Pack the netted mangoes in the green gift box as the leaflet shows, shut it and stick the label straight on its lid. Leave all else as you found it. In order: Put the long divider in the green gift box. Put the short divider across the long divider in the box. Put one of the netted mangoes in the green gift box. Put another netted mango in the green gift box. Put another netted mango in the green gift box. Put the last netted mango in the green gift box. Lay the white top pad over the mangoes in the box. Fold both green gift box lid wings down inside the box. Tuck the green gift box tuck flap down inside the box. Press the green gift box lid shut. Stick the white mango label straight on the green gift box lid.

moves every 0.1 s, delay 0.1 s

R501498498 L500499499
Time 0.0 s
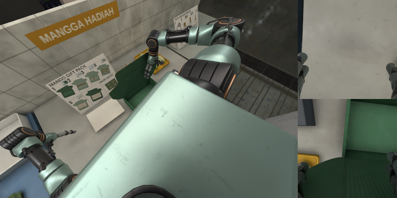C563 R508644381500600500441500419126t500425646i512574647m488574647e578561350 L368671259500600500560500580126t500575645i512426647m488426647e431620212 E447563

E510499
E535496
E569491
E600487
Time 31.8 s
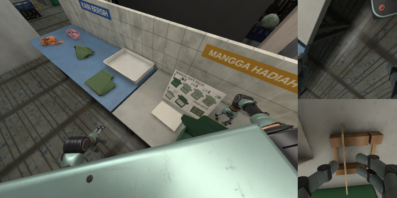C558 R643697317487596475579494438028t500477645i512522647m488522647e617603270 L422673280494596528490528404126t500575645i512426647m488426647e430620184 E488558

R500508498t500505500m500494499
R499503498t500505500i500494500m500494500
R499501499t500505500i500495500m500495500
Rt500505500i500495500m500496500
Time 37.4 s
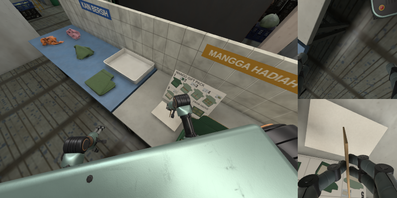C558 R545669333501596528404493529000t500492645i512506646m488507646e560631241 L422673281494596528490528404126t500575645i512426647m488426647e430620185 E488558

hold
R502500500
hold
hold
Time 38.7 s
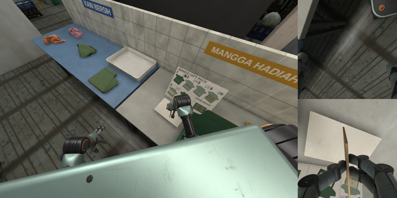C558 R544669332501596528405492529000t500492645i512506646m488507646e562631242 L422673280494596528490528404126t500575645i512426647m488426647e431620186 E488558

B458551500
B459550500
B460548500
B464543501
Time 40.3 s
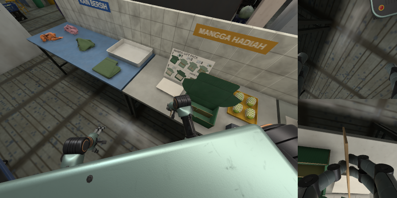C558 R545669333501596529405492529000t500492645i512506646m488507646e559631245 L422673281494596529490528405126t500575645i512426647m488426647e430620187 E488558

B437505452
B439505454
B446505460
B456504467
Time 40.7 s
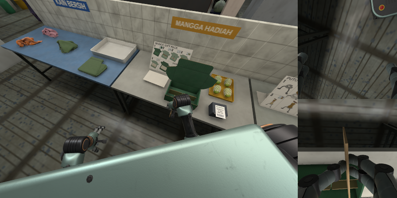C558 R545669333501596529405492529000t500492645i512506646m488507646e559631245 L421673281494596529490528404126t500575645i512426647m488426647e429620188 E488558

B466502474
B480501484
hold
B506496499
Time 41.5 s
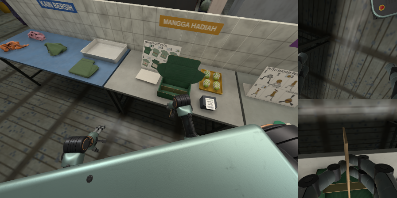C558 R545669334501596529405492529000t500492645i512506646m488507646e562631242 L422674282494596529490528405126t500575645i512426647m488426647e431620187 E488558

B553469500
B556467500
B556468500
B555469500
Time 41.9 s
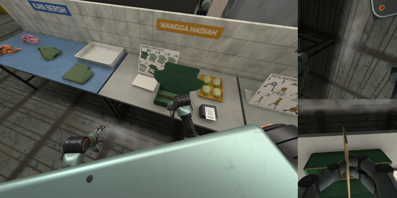C558 R545670333501596528405492529000t500492645i512506646m488507646e560631240 L422673281494596529490528404126t500575645i512426647m488426647e430620185 E488558

B549472500
B542475500
B533481500
B522487500
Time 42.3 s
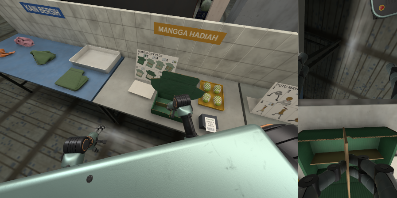C558 R545670332501596528405492529000t500492645i512506646m488507646e560631237 L422673280494596528490527404126t500575645i512426647m488426647e429620181 E488558

B510494500
hold
hold
hold
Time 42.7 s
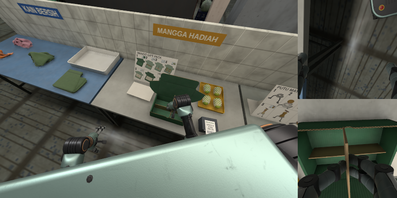C558 R545669333501596529405492529000t500492645i512506646m488507646e561631241 L422673281494596529490528404126t500575645i512426647m488426647e430620185 E488558

hold
hold
hold
hold
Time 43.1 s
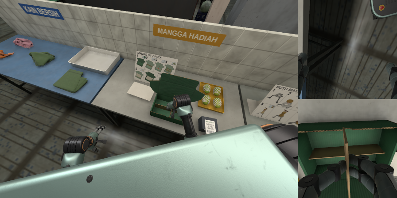C558 R545670333501596528405492529000t500492645i512506646m488507646e560631240 L422674281494596528490528404126t500575645i512426647m488426647e430620184 E488558

hold
hold
R499515511500501501500
R499532522
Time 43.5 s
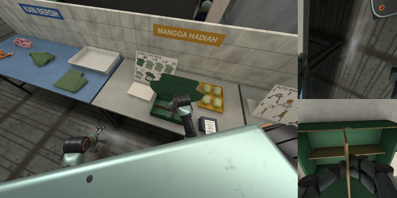C558 R545672335501596528405492529000t500492645i512506646m488507646e561631243 L422673281494596529490528404126t500575645i512426647m488426647e430620186 E488558

R499537519500501501500
R500533509
R500530501
R501528498
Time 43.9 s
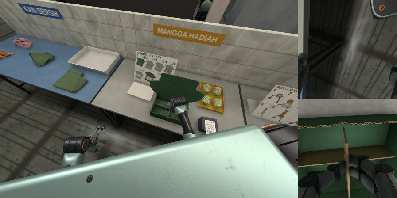C558 R544688340500596528405491530000t500492645i512506646m488507646e561632245 L422673281494596528490528404126t500575645i512426647m488426647e430620184 E488558

R501528498
R501526499
R500523500
R500517500t500513493i500489495m500490495
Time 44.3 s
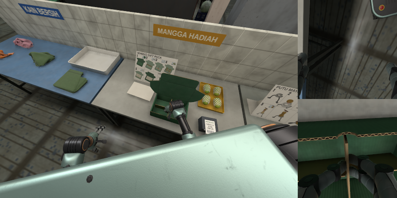C558 R544699340500596528405491530000t500492645i512506646m488507646e561632246 L422673281494596528490528404126t500575645i512426647m488426647e430620185 E488558

R500509499t500505498i500496499m500496499
Rt500499500i500501500m500501500
Rt500498500i500502500m500502500
Rt500497500i500503500m500503500
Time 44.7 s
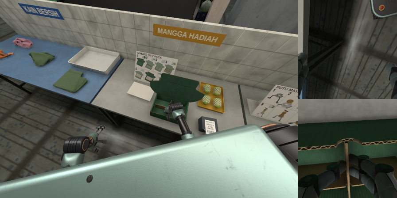C558 R544700340500596528405491530002t500490645i512508647m488509646e561632246 L422673281494596528490528404126t500575645i512426647m488426647e430620185 E488558

Rt500496500i500504500m500504500
Rt500494500i500506500m500505500
Rt500496500
Rm500503500
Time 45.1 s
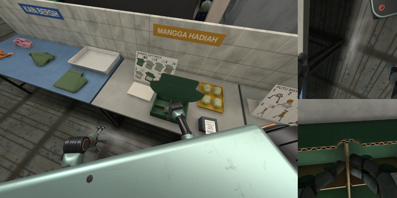C558 R544700340500596528405491530012t500485645i512514647m488513646e561632246 L422673281494596528490528404126t500575645i512426647m488426647e430620185 E488558

Rt500499500
hold
hold
R500486500
R501472500t500496500i500504500m500505500
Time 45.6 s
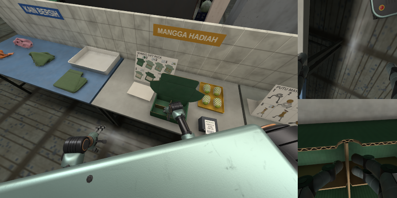C558 R544697340500596529405491530014t500484645i512515647m488515646e561632246 L422673281494596528490528404126t500575645i512426647m488426647e430620185 E488558

R501459500500504500500t500487500i500513500m500513500
R504455501499510500500t500479500i500521500m500521500
R517460505497523501500t500474500i500526500m500526500
R533471509495535501500t500473500i500528500m500528500
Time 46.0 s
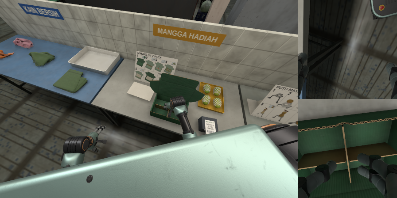C558 R549680341505597526414491551058t500461646i512537647m488537647e563632248 L422674281494596529490528404126t500575645i512426647m488426647e430620185 E488558

R546482505494542502500t500475500i500529500m500529500
R554491497494544503500t500473500i500527500m500528500
R559498486495543504500t500481500i500519499m500518500
R559501478496542504500m500510499
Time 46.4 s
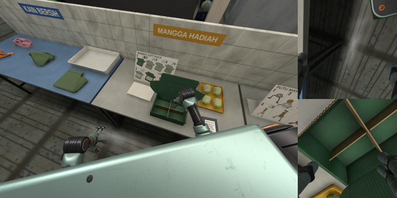C558 R571677338513598512461494592118t500432646i512566647m488567647e583628255 L422674281494596528490528404126t500575645i512426647m488426647e430620184 E488558

R560503472497542505500t500496499i500504499
R561504469498542505500
R561505470498540505500
R562507474499537506500
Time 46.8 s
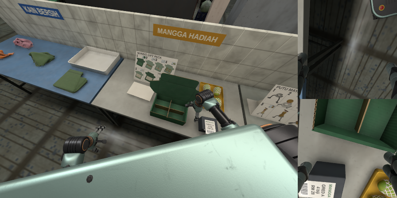C558 R597680326510600502519497598121t500430645i512568647m488569647e614610252 L422673281494596529490528404126t500575645i512426647m488426647e430620185 E488558

R564508486500535506500
R563508502500533505500
R555507525501530504500
R547507542501527503500
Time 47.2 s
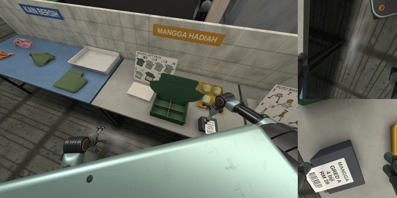C558 R622683331503600499561499579122t500430645i512569647m488569647e627592257 L421673281494596529490528404126t500575645i512426647m488426647e429620185 E488558

R538506547501523503500
R530504542501518502500
R516501524501510500500
hold
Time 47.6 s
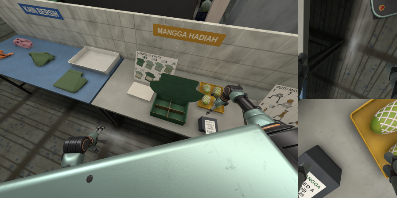C558 R633685344499600500577501564122t500430645i512569647m488569647e618601270 L422673280494596528490528404126t500575645i512426647m488426647e430620184 E488558

hold
hold
hold
hold
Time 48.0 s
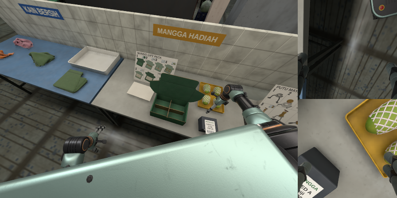C558 R633685345500600500577500564122t500430645i512569647m488569647e618602270 L422673281494596529490528404126t500575645i512426647m488426647e430620185 E488558

hold
R498499500
hold
hold
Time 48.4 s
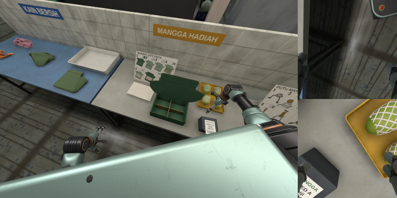C558 R632685345500600500577500564122t500430645i512569647m488569647e618602270 L422673281494596528490528404126t500575645i512426647m488426647e430620185 E488558

R499498499
hold
B500498501
B499491505
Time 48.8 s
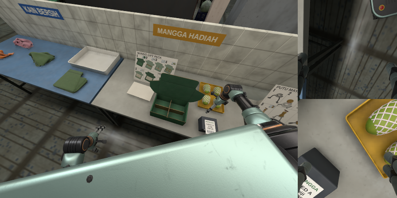C558 R632685345500600500577500564122t500430645i512569647m488569647e618602270 L422674281494596528490528404126t500575645i512426647m488426647e430620185 E488558

B498480510
B496469515
B495459520
B494451525
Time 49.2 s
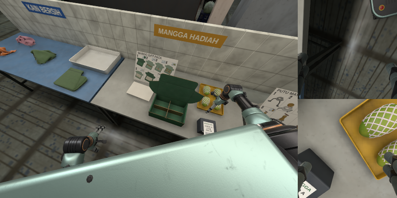C558 R633684345501600500577499564122t500430645i512569647m488569647e620602270 L422674281494596528490528404126t500575645i512426647m488426647e432620185 E488558

B494443529
B494439531
B494434534
B494431536
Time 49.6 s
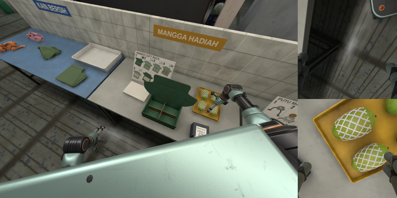C558 R632685345500600500577500564122t500430645i512569647m488569647e618602271 L422673281494596529490528404126t500575645i512426647m488426647e430620185 E488558

B493429536
B493431535
B493434534
B494438532
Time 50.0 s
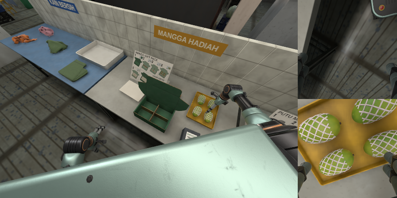C558 R632685345500600500577500564122t500430645i512569647m488569647e616602270 L421673281493596529490528404126t500575645i512426647m488426647e428620185 E488558

B494443529
B495450526
B496459521
B497468517
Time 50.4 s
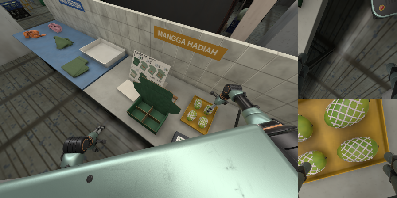C558 R631685345500600500577500564122t500430645i512569647m488569647e617602270 L421673281494596528490528404126t500575645i512426647m488426647e428620185 E488558

B497478511
B498489506
hold
hold
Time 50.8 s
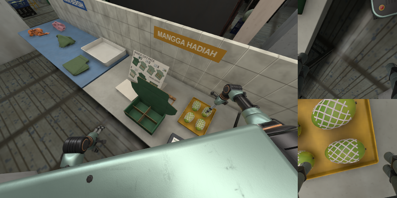C558 R631685345500600500577500564122t500430645i512569647m488569647e616602270 L421673281493596528490528404126t500575645i512426647m488426647e427620184 E488558

hold
hold
hold
hold
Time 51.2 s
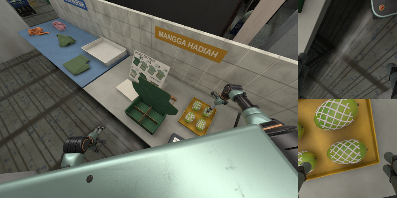C558 R632685345500600500577500564122t500430645i512569647m488569647e618602270 L422673281494596528490528404126t500575645i512426647m488426647e430620185 E488558

hold
hold
hold
R498518496500501500500
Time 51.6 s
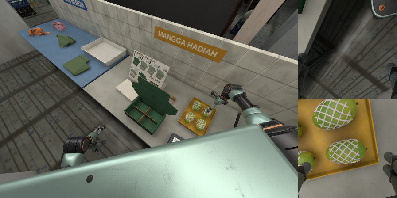C558 R632685345500600500577500564122t500430645i512569647m488569647e618602270 L422673281494596528490528404126t500575645i512426647m488426647e430620185 E488558

R499538493500502500500
R499545494
R500537498
R499528499
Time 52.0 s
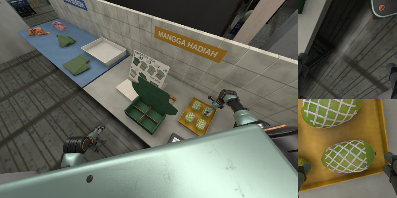C558 R632703343499600500578501563122t500430645i512569647m488569647e609609275 L422673281494596528490528404126t500575645i512426647m488426647e429620185 E488558

R498519499
R499509498
hold
hold
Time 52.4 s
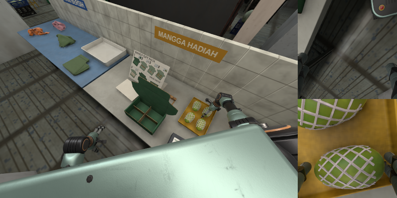C558 R632707343500600500578500563122t500430645i512569647m488569646e606610278 L422673281494596528490528404126t500575645i512426647m488426647e430620185 E488558

Rt500506500i500496500m500496500
Rt500513500i500488500m500488500
Ri500488500m500488500
Rt500502501i500500501m500499500
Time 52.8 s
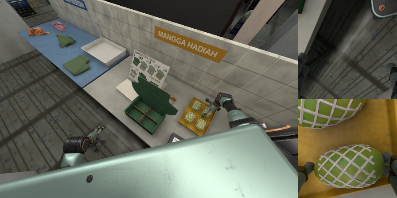C558 R632707343500600500578500563104t500439645i512560646m488558647e605610278 L422673281494596528490528404126t500575645i512426647m488426647e430620185 E488558

Rt500501502i500500501m500501501
Rt500505503i500496502m500498502
Rt500509501i500492501m500493501
Rt500509501i500492501m500493501
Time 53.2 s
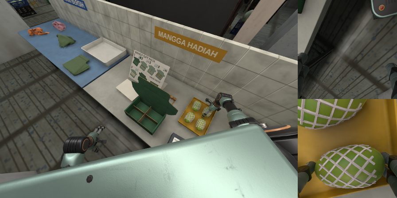C558 R632707343500600500578500563102t500440647i512560648m488558648e606610278 L422673281494596528490528404126t500575645i512426647m488426647e430620185 E488558

Rt500509500
Ri500492500m500495500
Rt500509500m500495500
Rm500494500
Rt500510500i500492500m500494500
R500498499
R501498499t500511501i500491501m500493501
